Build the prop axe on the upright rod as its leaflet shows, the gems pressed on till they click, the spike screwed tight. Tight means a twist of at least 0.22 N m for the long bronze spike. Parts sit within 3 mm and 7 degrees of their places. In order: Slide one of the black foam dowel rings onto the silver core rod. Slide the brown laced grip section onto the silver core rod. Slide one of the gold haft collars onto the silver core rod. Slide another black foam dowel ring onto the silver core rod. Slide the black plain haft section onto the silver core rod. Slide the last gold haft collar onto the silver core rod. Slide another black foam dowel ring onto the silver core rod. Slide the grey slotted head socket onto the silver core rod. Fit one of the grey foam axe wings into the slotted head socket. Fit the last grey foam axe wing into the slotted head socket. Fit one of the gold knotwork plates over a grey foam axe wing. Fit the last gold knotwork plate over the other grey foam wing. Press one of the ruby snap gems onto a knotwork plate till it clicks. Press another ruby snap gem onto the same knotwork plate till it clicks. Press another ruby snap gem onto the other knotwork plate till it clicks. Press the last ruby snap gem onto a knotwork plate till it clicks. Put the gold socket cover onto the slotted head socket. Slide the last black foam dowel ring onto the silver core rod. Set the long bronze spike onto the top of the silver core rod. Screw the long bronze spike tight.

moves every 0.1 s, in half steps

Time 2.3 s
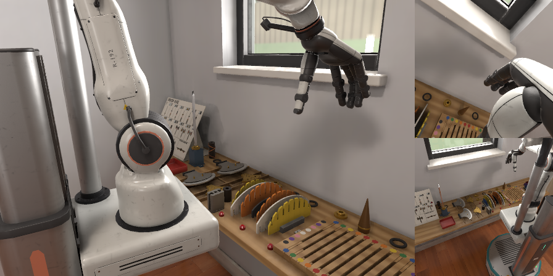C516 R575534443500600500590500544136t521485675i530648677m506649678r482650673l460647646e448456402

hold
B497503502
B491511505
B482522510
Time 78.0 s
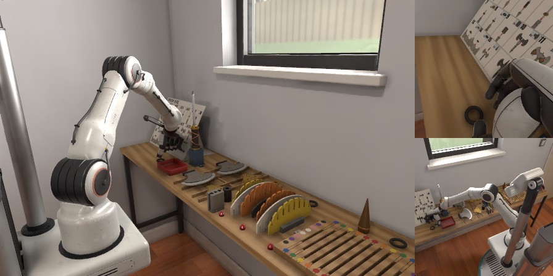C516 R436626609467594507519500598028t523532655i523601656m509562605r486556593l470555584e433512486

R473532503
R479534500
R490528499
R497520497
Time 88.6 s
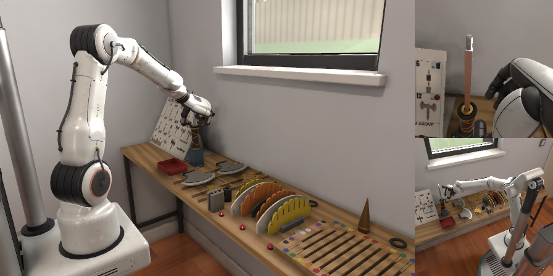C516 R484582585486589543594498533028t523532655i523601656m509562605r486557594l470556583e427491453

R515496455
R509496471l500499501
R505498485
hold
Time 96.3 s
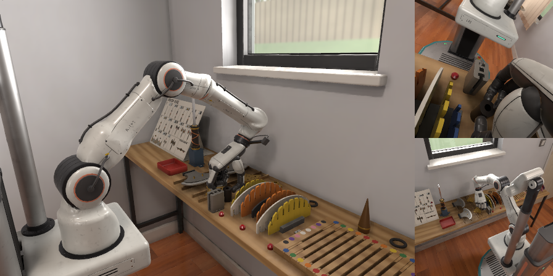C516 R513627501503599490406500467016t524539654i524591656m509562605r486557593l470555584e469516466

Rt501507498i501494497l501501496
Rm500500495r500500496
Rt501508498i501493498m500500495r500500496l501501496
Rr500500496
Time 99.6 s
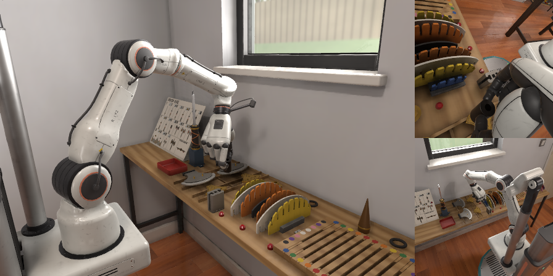C516 R514604516508598519473520406015t524541654i525590657m509564589r485561580l469559573e449501463

R499470528504464495500
R499470531504464495500
R498470533505464497500
R497468534505464497500
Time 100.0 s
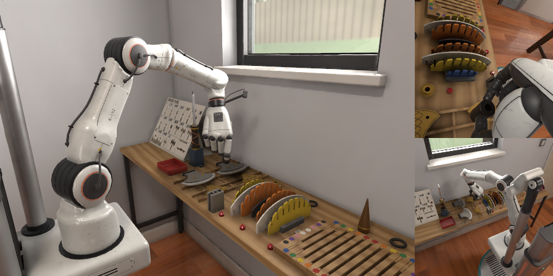C516 R514597524504597524502524403015t524541654i525590657m509564589r485561580l469559573e445499462

R496466536505464497500
R497466537504464495500
R496466539504464495500
R493464539504464495500
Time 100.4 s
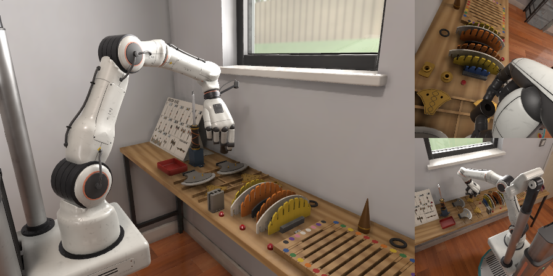C516 R513590533500596527529526408015t524541654i525590657m509564589r485561580l469559573e442498462

R493464539504464495500
R492462540503464497500
R492462543503462497500
R490462542504464495500
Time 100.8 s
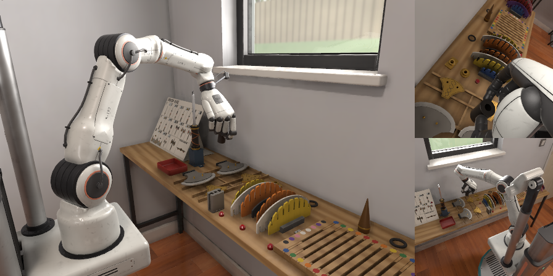C516 R511582543494596527555526420015t524541654i525590657m509564589r485561580l469559573e439497462

R490460542504464495500
R489458543504464495500
R489460543504464495500
R486460544501464496500
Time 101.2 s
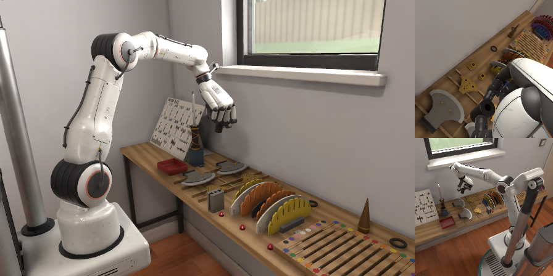C516 R509574553489596526575525439015t524541654i525590657m509564589r485561580l469559573e437496462

R485458542501464496500
R485458542502464494500t502507498i501493497r500501499
R486458541502464494500
R485458542502462494500
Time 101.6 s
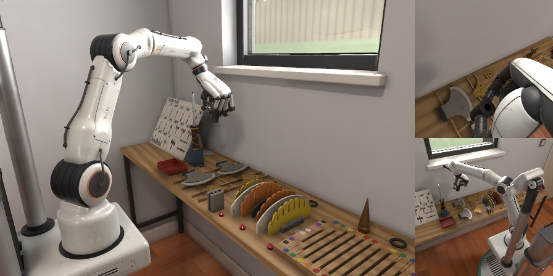C516 R506566562487597522589522460015t525541654i525590656m509564589r486561579l469559572e436497463

R484458539503464497500
R484458539503464497500
R483458538502464494500
R480458538502464494500
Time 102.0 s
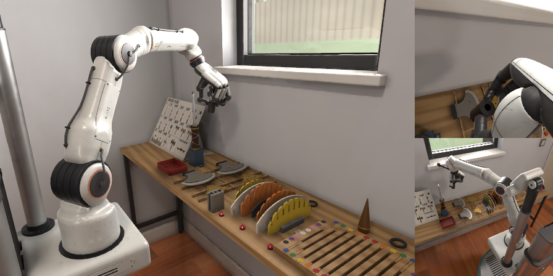C516 R502558571484597518597519486015t525541654i525590656m509564589r486561579l469559572e435497465

R481458537502464494500
R484462534501464496500
R483462532503464497500
R483464532504464495500
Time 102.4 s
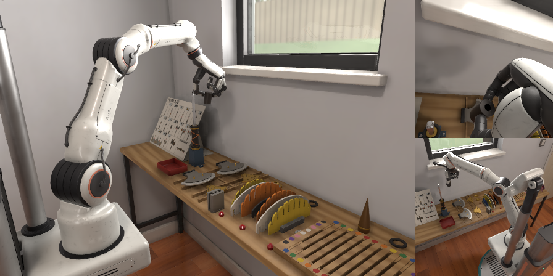C516 R498548580483598512597515518015t525541654i525590656m509564589r486561579l469559572e435499467

R482464530502464494500
R482464527502464494500
R482466524504464495500
R483468522504464495500
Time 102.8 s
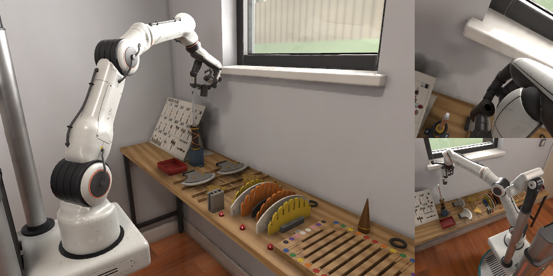C516 R494541586485599508589510545015t525541654i525590656m509564589r486561579l469559572e436500469

R483470520504464495500
R484472515504464495500
R485472514504464495500
R485474511504464495500
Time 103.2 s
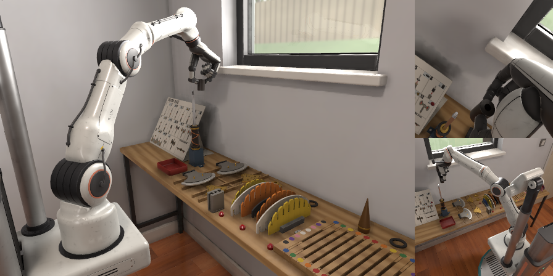C516 R491535591487599505573506568015t525541654i525590656m509564589r486561579l469559572e437501471

R485476508504464495500
R485478505504464495500
R486482504505466497500
R489488501505470497500
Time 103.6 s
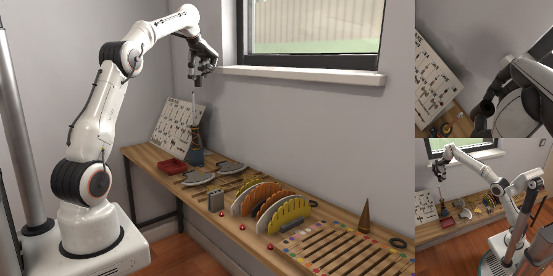C516 R488532593490599504552502585015t525541654i525590656m509564589r486561579l469559572e438501471

R491492498504478498500
R494502498503486500500
R497512497
R500510497
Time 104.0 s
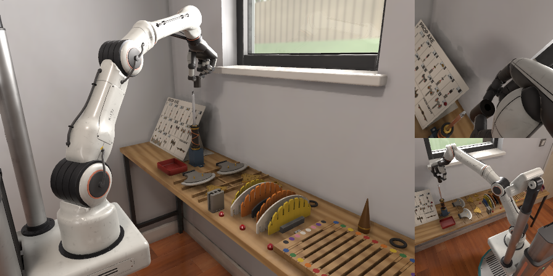C516 R487533593491599504544500590015t525541654i525590656m509564589r486561579l469559572e438501469

hold
hold
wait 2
R492500501
R482504506500498500500
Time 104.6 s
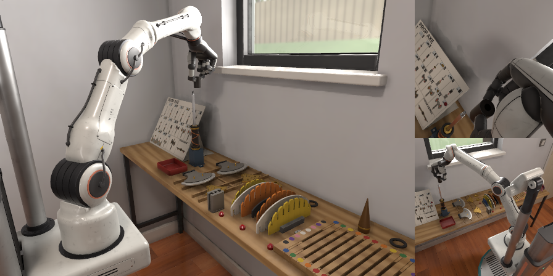C516 R486533593490599505544500590015t525541654i525590656m509564589r486561579l469559572e438500469

R474510509498498499500
R470516511
R479522506500500497500
R493528499t499507498i501492497
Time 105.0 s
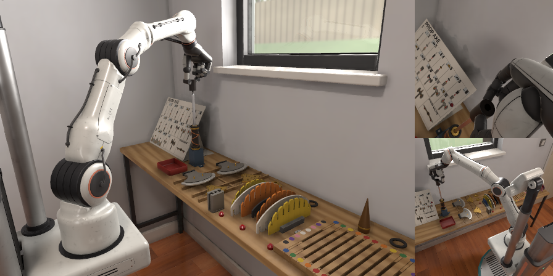C516 R481537596492600504544500590015t525541654i525590656m509564589r486561579l469559572e436500469

R500528497502500501500
R500528497503500505500
R501524496505500512500
R501524496510500519500
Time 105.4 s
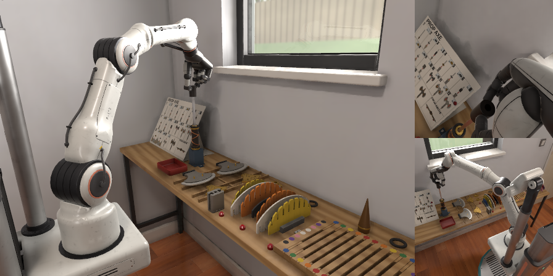C516 R481544596489599505543501590015t524541655i525590656m509564589r486561579l469559572e436499467

R503530497513500525500
R501536496515500529500
R502542494515502532500
R504546495514502530500
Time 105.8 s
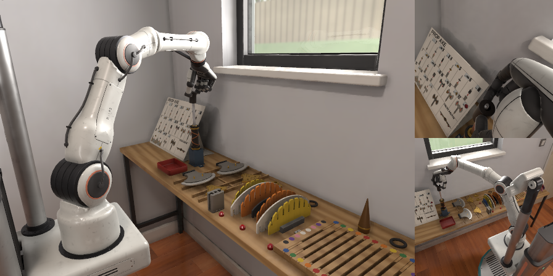C516 R480552596468593515543501590015t524541654i525590656m509564589r486561579l469559572e439498464

R503562497510500519500
R500580497
R497580497
R500570497
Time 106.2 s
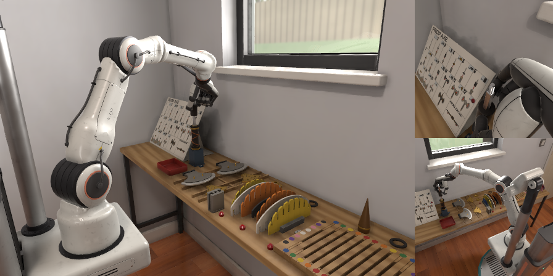C516 R480568596460590519543501590015t524541655i525590656m509564589r486561579l469559572e441499465

R501550496
R501534496
R500524497
R500518497
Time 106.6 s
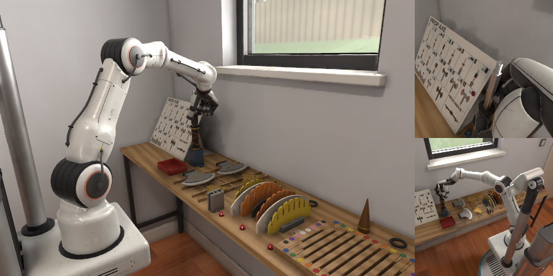C516 R480577596460590519543500590015t524541655i525590656m509564589r486561579l469559572e442500466

Rt502507498i501493497
R500500497
hold
hold
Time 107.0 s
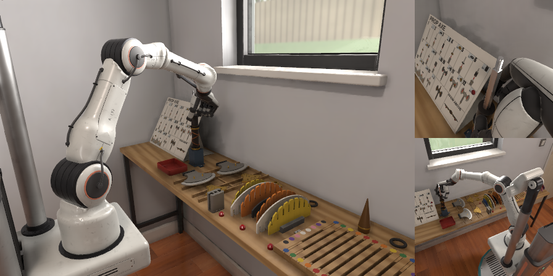C516 R480578596460590519543500590015t525541655i525589656m509564589r486561579l469559572e442500466

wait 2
Rt500505498i501495498
Rt500502499i500498499
Rt500499500i500501500
Rt500499500i500501500
Rt500498500i500502500
Rt500498500i500502500
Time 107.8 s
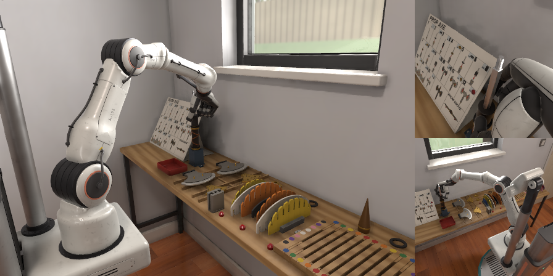C516 R480578596460590519543500590018t525538654i525592656m509564589r486561579l469559572e442500466

Rt499494502i499507500m500499503r500499502l500499502
Rt499493501i499509500m500499508l500500504
Rt499496500m500499508r500497508l500499505
Rm499500509r500498505l501497508
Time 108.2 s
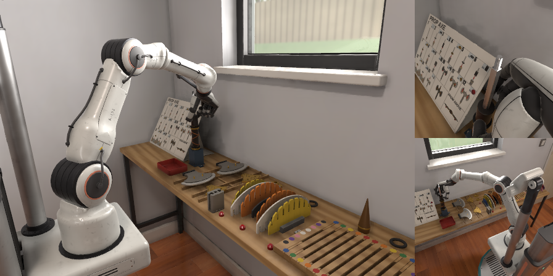C516 R480578596460590519543500590028t524532655i524601656m509563597r486558585l468558577e442500466

Rm499499507r500496506
Rm500499506r500498505l501498504
R500496497l501500502
R500488497m500500502r500500503l501500502
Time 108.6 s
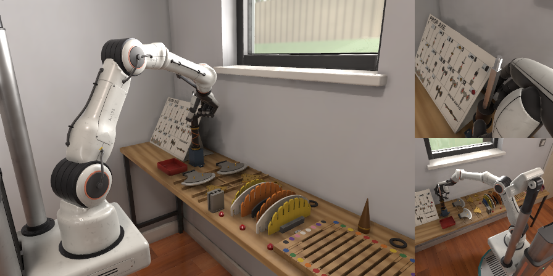C516 R480578596460590519543500590028t524532655i524601656m509562605r486556591l469556583e442500466

R501478496r500501502
R520474486r500501502
R542476476
R557482470
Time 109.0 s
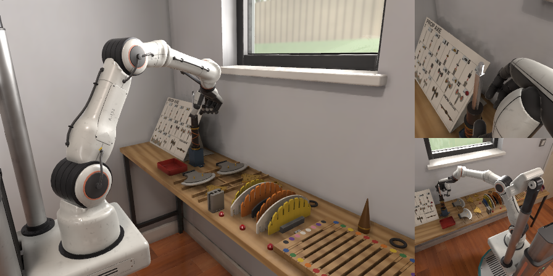C516 R486573593460590519544500590028t524532655i524601656m509562605r486557593l470556584e443499465

R556490472
R541496477
R526496485
R512496492
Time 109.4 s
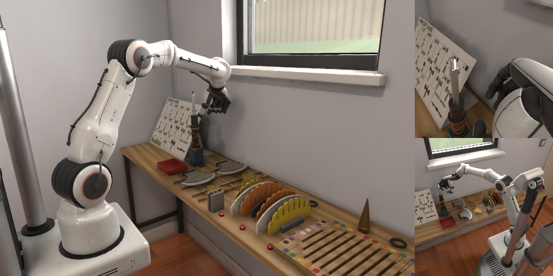C516 R494573589460590519543500590028t524532655i524601656m509562605r486557593l470556584e447501464

hold
hold
hold
R504502490498502499500t500507499i500495500
R510508482497506497500
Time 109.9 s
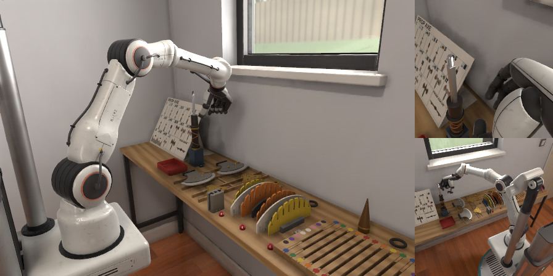C516 R495573588461590519545501589023t524536655i524598656m509562605r486557593l470556584e447500464

R522516469494508495500t501506500i501495500
R532526454494512492500t500499500i500499500
R541536440491516489500t500501499i500498499m500500499r500500499l500500499
R549542431488518487500t500501500i500498500m500500501r500500501l501500500
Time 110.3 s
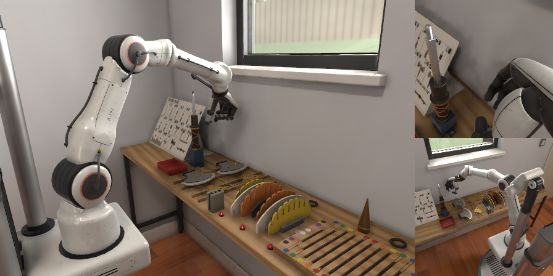C516 R503580577468593517554503584018t524539654i524595656m509562605r486557593l470556584e445498459

R554546425486520485500t500501500i500497500m500500499r500501500
R554548425486520485500i500499501m500500501r500500501l500500501
R554546425486520485500t500501500i500498500m501500500r500501500l500500499
R554548425485520487500t501504499i501496498m500500497r500501497l500500497
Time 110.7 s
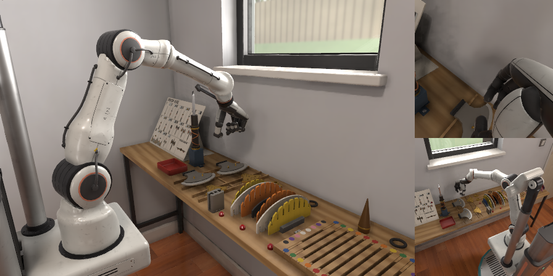C516 R516592561479597512567505574016t524540654i524593656m509562605r486557593l470556584e443495454

R554548425485520487500t500500501i500499500m500500501r499500500l501500500
R554548425485520484500t500499501i500501501r500499501
R554546428485520484500m500500502l500500502
R556548426485520484500
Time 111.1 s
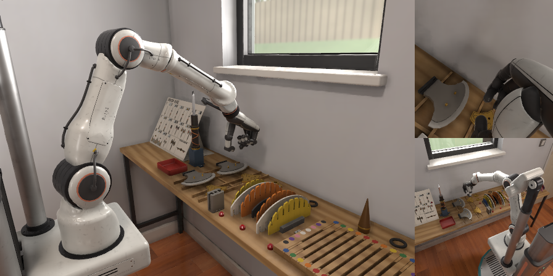C516 R528603544490599504578505562016t524540655i524593657m509561606r486557594l470556584e444494452

R556550426486520485500
R554550425486520485500
R554548428485520484500
R554546431485518484500
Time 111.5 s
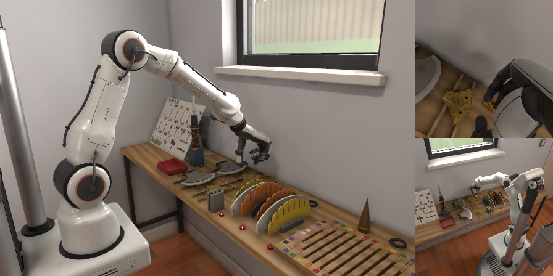C516 R541614528500600495587503549016t524540655i524593657m509561605r486557594l470556585e447495452

R547540440488516487500
R538532450489514488500
R526520464492510491500
R515512479494506495500
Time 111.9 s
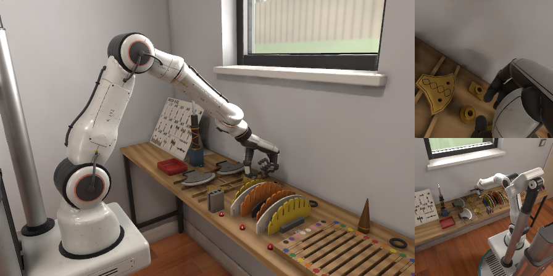C516 R548621518505599489591500541016t524540655i524593657m509561605r486557594l470556585e450497453

R506504490
hold
hold
R500498500
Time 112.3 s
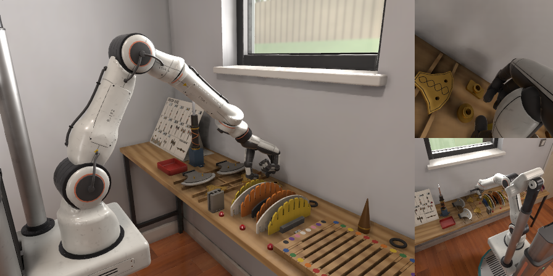C516 R549621517506599488591500541016t524540655i524593657m509561605r486557594l470556585e451498453

hold
hold
R498504499
R499514502
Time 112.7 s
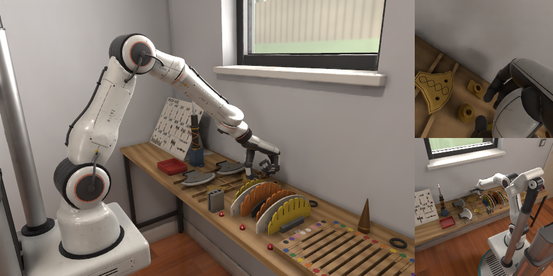C516 R549622517506599488591500541016t524540655i524593657m509561605r486557594l470556585e451498453

R498526506
R498534509
R498534506
R499528502
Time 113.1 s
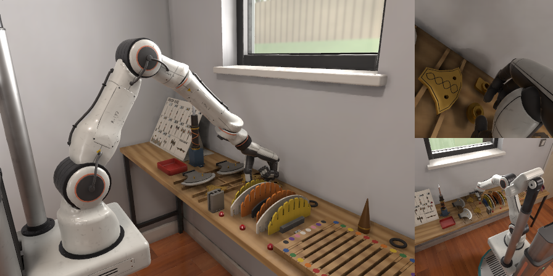C516 R549628519505599487591500541016t524540655i524593657m509561605r486557594l470556585e454500457

R500520497
R500514497
hold
hold
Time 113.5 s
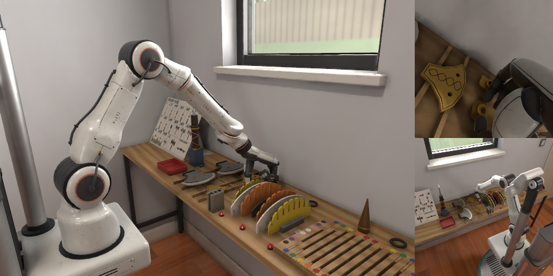C516 R549632519506599488591500541016t524540655i524593657m509561605r486557594l470556585e455502458

R498498499
Rt500504500i500497500
Rt500506500i500495500
Ri500494500
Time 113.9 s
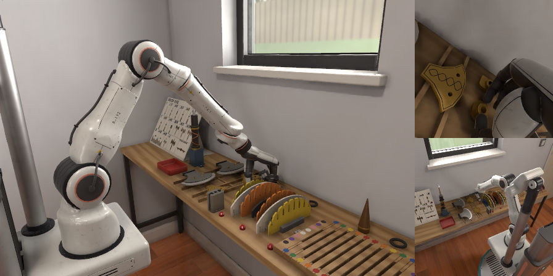C516 R548632519506599488591500541010t524544655i525590657m509561605r486557594l470556585e455502458

Ri501494500
Ri501494500
Rt500498499i500498499
Rt501501498i500498498m500500497r500501497l501500497
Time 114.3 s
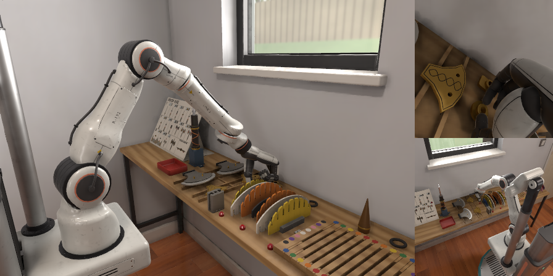C516 R549632519506599488591500541009t524544655i525586657m509561605r486557593l470556585e455502458

Rm500499495r500500496
Rt501505499i501496499r500500496l501501496
Rm500500496r500500496l500501496
Rm500501496r500501496
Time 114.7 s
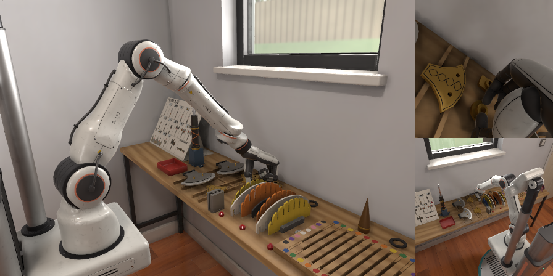C516 R548632519506599488591500541007t525545654i526585657m509561599r486557588l470557579e455502458

Rl500501497
R500498497m500501497r499502498
R500492497
R498484499
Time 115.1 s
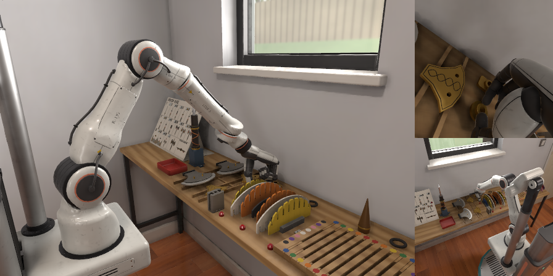C516 R549631519506599488591500541007t525545655i526585657m509562596r486559585l469558577e455501457

R498472499t500505498i500496498r500500499
R498464499i500495498m500501498r500501498l501500498
R501468498t500503499i500497499
R500478500m500500499
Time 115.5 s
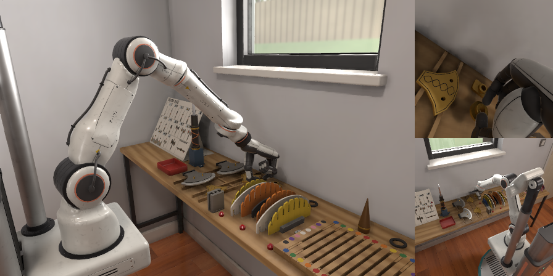C516 R549625519506599488591500541007t525545655i525585657m509563594r486559583l470558575e453499455

Rl500500501
Rm500499501r500500501
R500498497
hold
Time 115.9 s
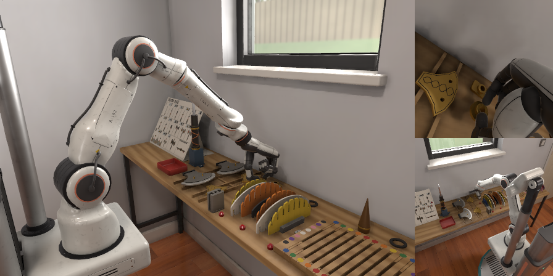C516 R549624519506599488591500541007t525545655i525585657m509562594r486559584l469558576e452499455

R498496499
R495492503
R489484509500498500500
R480472520500494500500
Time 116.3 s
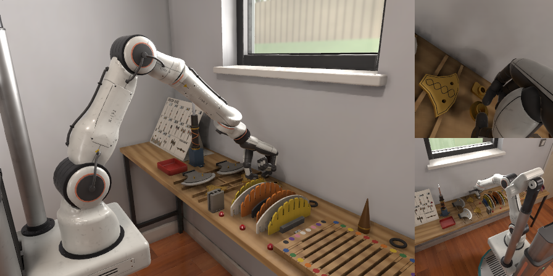C516 R547622521506599488591500542007t525545655i525585657m509562594r486559584l469558576e451498455

R470458532500490500500
R461444543500488500500
R456434551500486500500
R452430556500484500500t501504498i501496498r500500499
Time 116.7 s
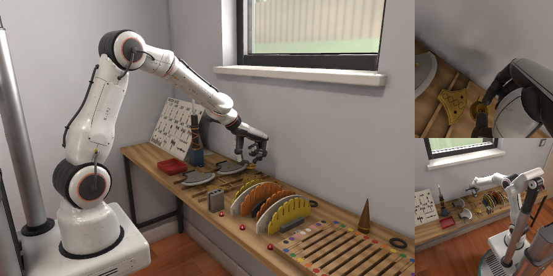C516 R539609531508599488586499551007t525545655i525585657m509562594r486559584l469558576e445495453

R450428555500484500500t500505498i501495498m500501498r500501498l501500498
R449426556500484503500m500501497r500501497l501501497
R449428556500484503500t500506498i501494497m500501497r499501497
R449428556500482503500i501493497m500501497r499501497l500501498
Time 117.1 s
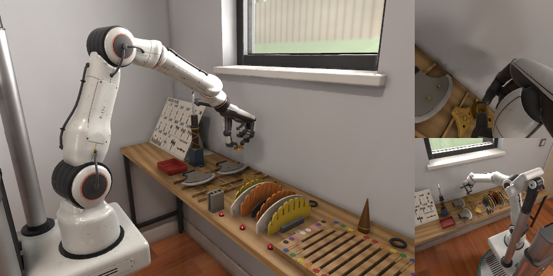C516 R528594544509599489579499561007t525546655i525585657m509563591r486560581l469559573e438493452

R449426556502482501500
R450426555502484501500
R450428555500484503500m500500499
R452428556500484503500
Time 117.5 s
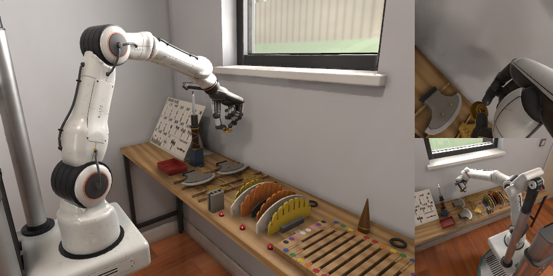C516 R518580555510599490572500569008t525545655i525585657m509564589r485561580l469559572e434492452

R449426556502484501500
R450426555502484501500
R451428553502484501500i501495497
R450428555502484501500i501494497
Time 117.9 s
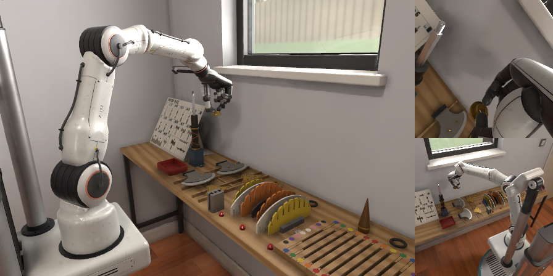C516 R506563570512599492562499579008t525545655i525585657m509564589r485561580l469559572e433492454

R450430555500484500500i501495497
R453428554500484500500t501505498r500501499
R451428553500484503500t500506498
R453428552502484501500i501494497
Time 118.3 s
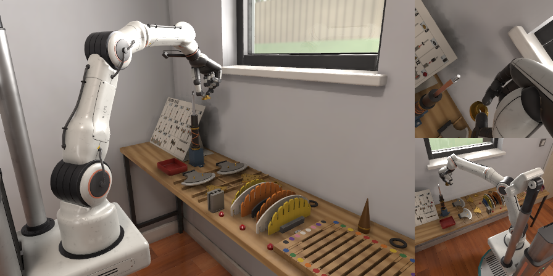C516 R496547583512599492552500586008t525545655i525585657m509564589r486561580l469559572e433495461

R455432549502486501500i501495498
R459442544502488501500t501505498
R467458535502490501500t501506498
R481484518502494501500t501507497i501494497
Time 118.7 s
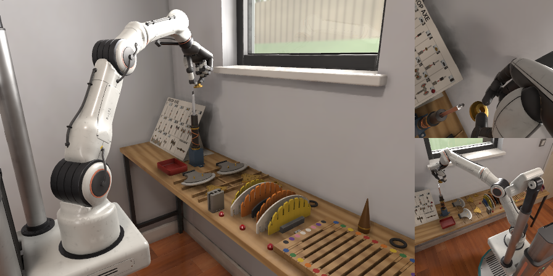C516 R488536592513599494544500590008t525545655i525585657m509564589r486561579l469559572e434500470

R493504505
R498510499
R500502497t500505498i501495498
Rt500503499i501497499m500500502r500499501l501500501
